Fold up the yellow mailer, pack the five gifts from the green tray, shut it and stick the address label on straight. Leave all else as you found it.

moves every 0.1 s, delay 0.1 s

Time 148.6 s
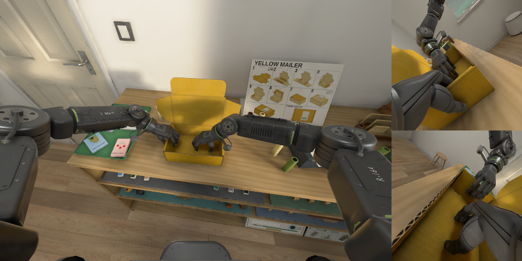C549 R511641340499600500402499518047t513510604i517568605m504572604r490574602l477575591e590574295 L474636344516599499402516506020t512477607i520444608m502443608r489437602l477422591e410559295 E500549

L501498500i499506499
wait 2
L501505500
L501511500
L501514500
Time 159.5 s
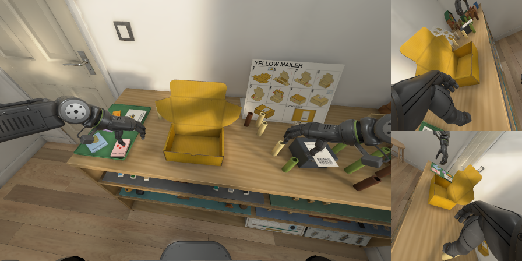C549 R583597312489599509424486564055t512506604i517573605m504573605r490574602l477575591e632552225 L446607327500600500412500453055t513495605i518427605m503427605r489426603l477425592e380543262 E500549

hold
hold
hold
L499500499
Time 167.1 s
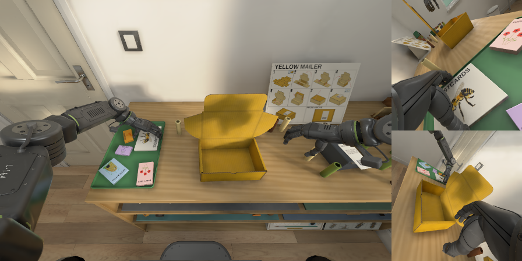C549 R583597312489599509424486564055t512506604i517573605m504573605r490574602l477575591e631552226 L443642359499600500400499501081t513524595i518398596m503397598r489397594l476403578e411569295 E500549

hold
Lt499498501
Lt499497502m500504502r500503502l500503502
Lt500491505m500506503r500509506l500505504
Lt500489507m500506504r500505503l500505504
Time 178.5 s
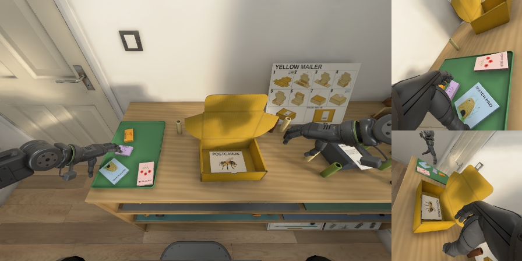C549 R583597312489599509424486564055t512506604i517573605m504573605r490574602l477575591e632552226 L418628315500600500443500418081t513523596i518399596m504398597r490398594l476402578e373555236 E500549

hold
hold
L502511499t500495503i500504503m500505504r500504503l500505504
L503523499t500488507i499510507m500510507r500510507l500510508
L502529499t500488506i500511507m500512507r500511507l500508506
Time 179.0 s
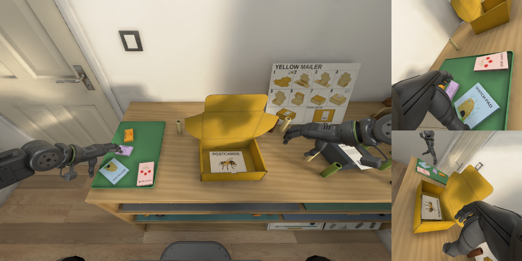C549 R583597312489599509424486564055t512506604i517573605m504573605r490574602l477575591e632552226 L418629315500600500443500418081t513523597i518399597m504399598r490398595l477403579e373555236 E500549

L501527499t500494503i500503502m500501500r500505503l500502501
L500521498t500481504i500512504m500508502r500504502l500501501
L500515498t500497501i500502501m500501500
L500509499t500486503i500509503m500505502
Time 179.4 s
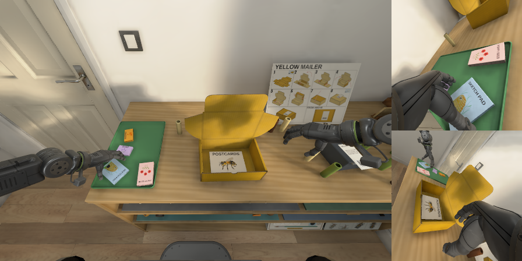C549 R583597312489599509424486564055t512506604i517573605m504573605r490574602l477575591e632552225 L418639315500600500443500418081t513505604i518411604m504409604r490408601l477412586e374556242 E500549

L500506499t500507498i500498499m499500501
hold
Li500496499
Lt500504499
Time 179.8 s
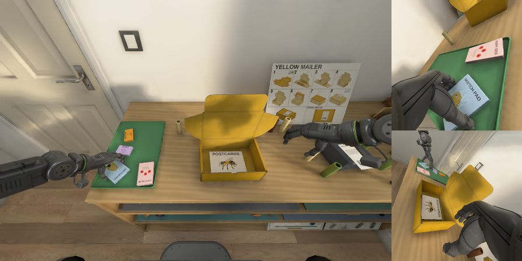C549 R583597312489599509424486564055t512506604i517573605m504573605r490574602l477575591e632552226 L418642315500600500443500418081t513508604i518412604m503410605r490410602l477412586e374556243 E500549

hold
hold
L500500500500500501500t500492502i500503501m500503500r500503500l500502501
Lt500490501i500508501m500509500r500508500l500506503
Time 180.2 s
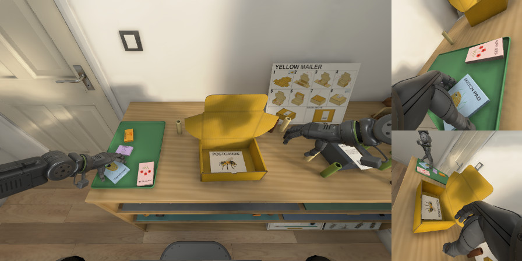C549 R583597312489599509424486564055t512506604i517573605m504573605r490574602l477575591e632552226 L418642315500600500443500418081t513509603i518411604m503411605r490410602l477413586e374556243 E500549

Lt500491501i500511501m500512500r500512500l500508504
Lt500494500i500505500m500505500r500506500l500505503
Lt500499500i500499500m500505500r500505500
Lt500492501i500501500m501500500r500501500l500503502
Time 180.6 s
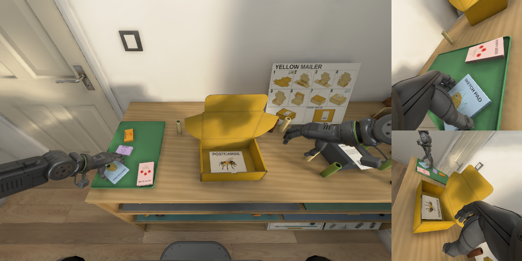C549 R583597312489599509424486564055t512506604i517573605m504573605r490574602l477575591e632552226 L418642315500600500443500418072t513503604i518418605m503419605r490419602l477419589e374556244 E500549

Lt500487501i500505501m500502500
Lt499482501i500508501m500503500r500502500
hold
Li500508501m500505500l500501500
Lr500504501
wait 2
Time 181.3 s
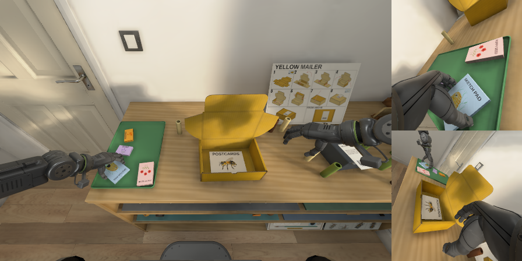C549 R583597312489599509424486564055t512506604i517573605m504573605r490574602l477575591e632552226 L418642315500600500443499418069t513501604i518419605m503418605r490419602l477423591e374556244 E500549

L499495499r500503500
L500489499
L500479499
L501469498501501500500
L503455495500504500500
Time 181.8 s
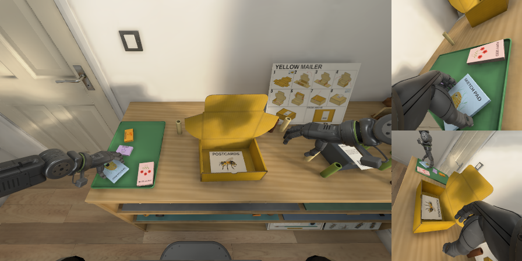C549 R583597312489599509424486564055t512506604i517573605m504573605r490574602l477575591e632552225 L418637315499600500443499418069t513501604i518419605m503418605r490419602l477423591e374556240 E500549

L510447493500508500500
L528454494500512500500
L547469499500514500500
L561484504499514500500
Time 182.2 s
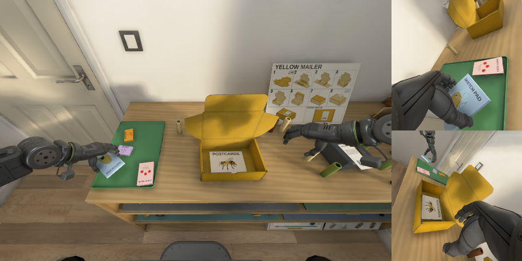C549 R583597312489599509424486564055t512506604i517573605m504573605r490574602l477575591e632552226 L422622314499600501436500423069t513501604i518419605m503418605r490419602l477423591e373555235 E500549

L567492506499513500500
L569496506500513499500
L569496505500513499500
L569496505500513499500e525494561
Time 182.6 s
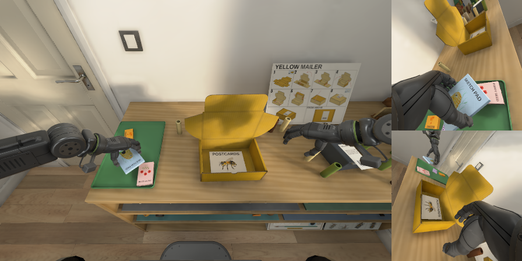C549 R583597312489599509424486564055t512506604i517573605m504573605r490574602l477575591e632552225 L447618316499600500423499436069t513501604i518419605m503418605r490419602l477423591e377552256 E500549

L569496506500512499500e532493563
L568496506501512499500
L568496506501513499500
L568496506501513499500
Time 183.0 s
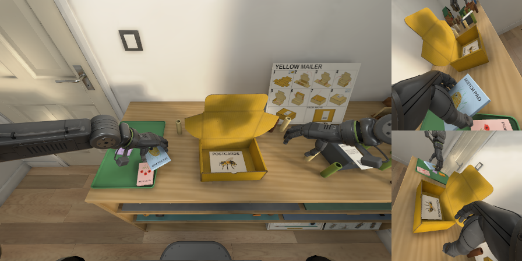C549 R583597312489599509424486564055t512506604i517573605m504573605r490574602l477575591e632552225 L469617318499600499415499447069t513501604i518419605m503418605r490419602l477423591e386550273 E500549

L568497506500512499500
L568497506500511499500e555500546
L568498506500511499500e557498541
L568499506501510499500
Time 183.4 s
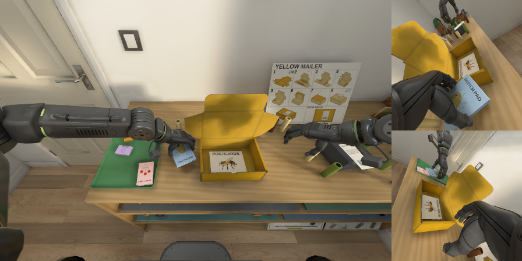C549 R583597312489599509424486564055t512506604i517573605m504573605r490574602l477575591e632552225 L496616320499600499407498462069t513501604i518419605m503418605r490419602l477423591e408550295 E500549

L568499506501509499500
L568499506501509499500
L567501506501508499500e563507520
L561512505501508499500e560513514
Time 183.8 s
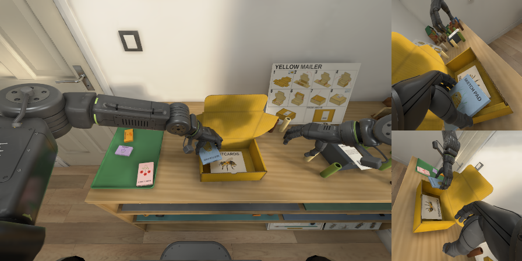C549 R583597312489599509424486564055t512506604i517573605m504573605r490574602l477575591e631552225 L517616322499600499404498472069t513501604i518419605m503418605r490419602l477423591e424551302 E500549

L551526504501506499500e552522508
L532544503501504499500e539530503
L514555501
L502549500
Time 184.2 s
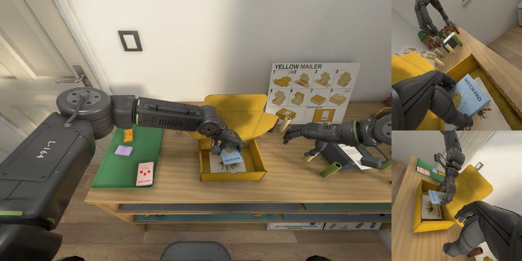C549 R582597312489599509424486564055t512506604i517573605m504573605r490574602l477575591e631552225 L537626324498600499402498481069t513501604i518419605m503418605r490419602l477423591e445561306 E500549

L498534500
L498520500
L499512500
hold
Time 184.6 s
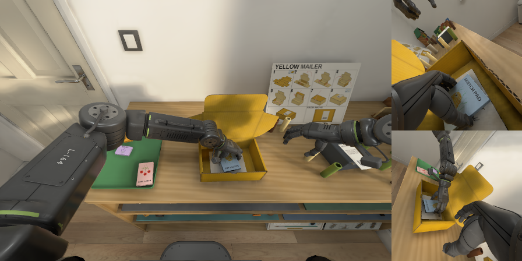C549 R583597312489599509424486564055t512506604i517573605m504573605r490574602l477575591e631552225 L537638324499600500402499481069t513501604i518419605m503418605r490419602l477423591e447566305 E500549

hold
L498500499
hold
Lt498485500i499508501r501504501
Lt499489501i499506501m500504501r501503501l500501501
Lt500496500i500502500m500501500r500501500l500500501
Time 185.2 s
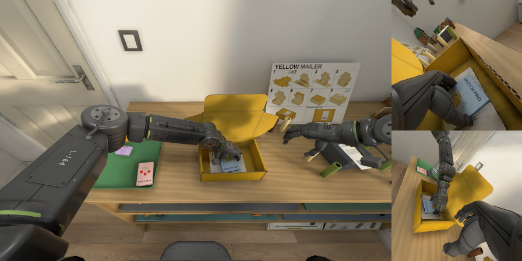C549 R583597312489599509424486564055t512506604i517573605m504573605r490574602l477575591e631552225 L537639324499600500402500481069t513501604i518419605m503418605r490419602l477423591e447567305 E500549

Lt500501500i500499500m500499500r500499500
Lt500501500i500498500l500499499
Lt500501500i500498500m500498500r500498500l500497499
Lt500502500i500498500m500497500r500497500l500495498
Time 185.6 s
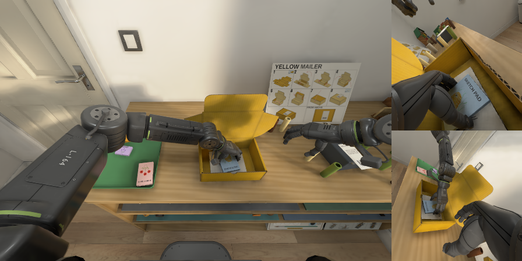C549 R583597312489599509424486564055t512506604i517573605m504573605r490574602l477575591e631552225 L537639324499600500402500480073t513503604i518417605m503417605r490417602l477424591e447567305 E500549

Lt500506499i500495499m500493500r500494500l500493497
Lt500507499m500491500r500494500l500493497
Lm500492500l499491495
Lt500502500i500499500m500495500l499494497
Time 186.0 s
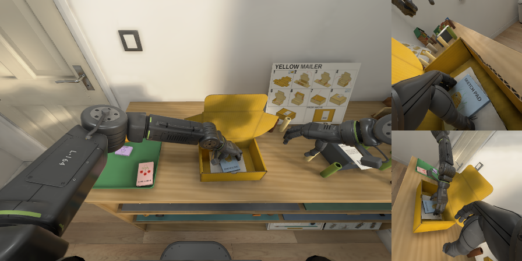C549 R583597312489599509424486564055t512506604i517573605m504573605r490574602l477575591e631552225 L537639324499600500402500480081t513510603i518412604m503409605r490411602l477417588e447567305 E500549

Ll499496498
hold
L499499499m501500501l500498499
L499493499m501501501
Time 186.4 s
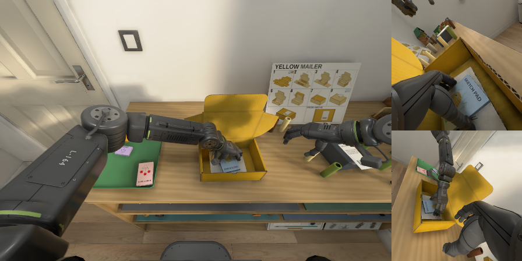C549 R583597312489599509424486564055t512506604i517573605m504573605r490574602l477575591e631552225 L537639324499600500402499480081t512510603i518412604m503407605r490411602l476413586e447567305 E500549

L499483499
L499463499m500503500
L497447498m500503500e492469504
L484444497e479464502
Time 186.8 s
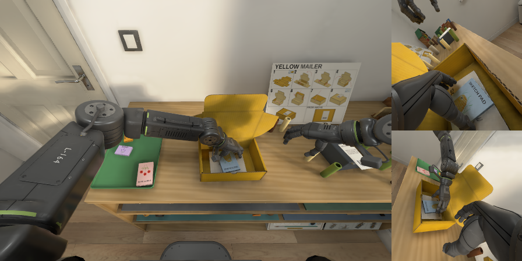C549 R583597312489599509424486564055t512506604i517573605m504573605r490574602l477575591e631552225 L537629324499600501402499480081t512510603i518412604m504410605r490411602l476412586e445561306 E500549

L469452495e465467498
L451470493499501500500e452479493
L439486491e442489487
L433496490499502500500e438496482
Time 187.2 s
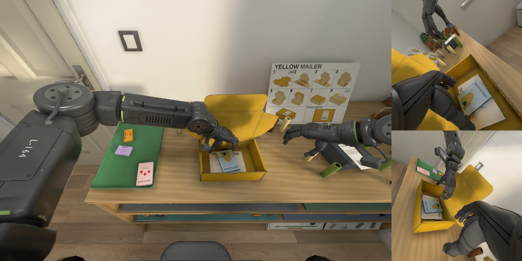C549 R582597312489599509424486564055t512506604i517573605m504573605r490574602l477575591e631552225 L525617323500600501402500481081t512510603i518412604m504411606r490410602l476412586e434553305 E500549

L431499490e439499477
L431500489e440500472
L431501489499501501500e443500467
L431502489e446501463
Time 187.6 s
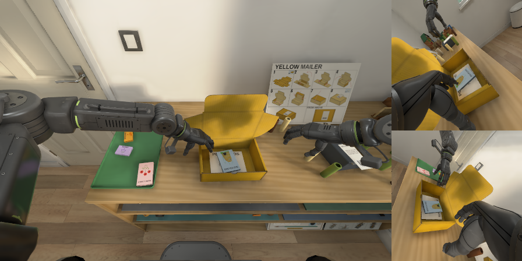C549 R583597312489599509424486564055t512506604i517573605m504573605r490574602l477575591e632552225 L499616319500600501402500482081t512510603i518412604m504411606r490410602l476412586e408552294 E500549

L431503489499502501500e449502459
L431504489e453505455
L431504490500502500500e457505452
L432505490500502500500e462504451
